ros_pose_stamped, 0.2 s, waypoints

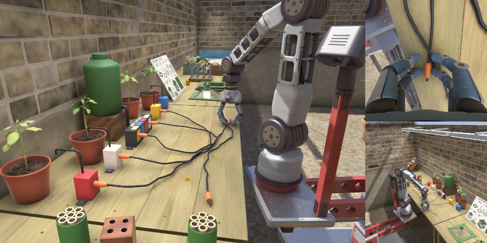R 469 -248 17, 1 2 -100, 95 -31 0, 20, tips 18 -19 146, 18 18 146, -18 19 146, -18 -18 146. Base. Camera 686 881 409, 0 -95 -33, -100 1 -1
pose: {position: {x: 0.4685, y: -0.2483, z: 0.0174}, orientation: {x: -0.809, y: -0.587, z: -0.010, w: 0.007}}
gripper: {position: 0.0202}
thumb: {thumb_x: 0.0184, thumb_y: -0.0187, thumb_z: 0.1461}
index: {index_x: 0.0184, index_y: 0.0175, index_z: 0.1459}
middle: {middle_x: -0.0184, middle_y: 0.0185, middle_z: 0.1462}
ring: {ring_x: -0.0184, ring_y: -0.0184, ring_z: 0.1465}
base: {forward: 0.0000, left: 0.0000, turn_left: 0.000}

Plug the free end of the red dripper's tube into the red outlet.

pose: {position: {x: 0.4723, y: -0.2503, z: 0.0131}, orientation: {x: -0.828, y: -0.560, z: -0.010, w: 0.006}}
gripper: {position: 0.0081}
thumb: {thumb_x: 0.0183, thumb_y: -0.0117, thumb_z: 0.1462}
index: {index_x: 0.0184, index_y: 0.0110, index_z: 0.1467}
middle: {middle_x: -0.0184, middle_y: 0.0139, middle_z: 0.1464}
ring: {ring_x: -0.0184, ring_y: -0.0117, ring_z: 0.1465}
base: {forward: -0.0001, left: -0.0004, turn_left: 0.000}
